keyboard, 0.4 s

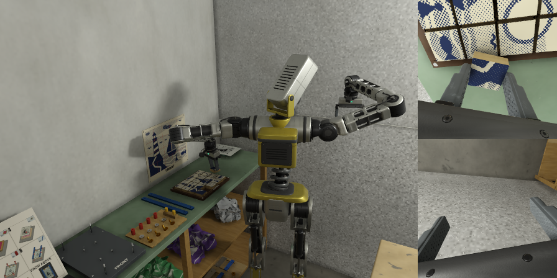R 722 550 1670, 0 100 0, -96 0 28, 110. L -15 851 1802, 13 99 9, -58 0 81, 45. Base. Camera 920, -2 35 94, 100 6 0

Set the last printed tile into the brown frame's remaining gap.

L> a36 f1 s85 i1 q14 x10
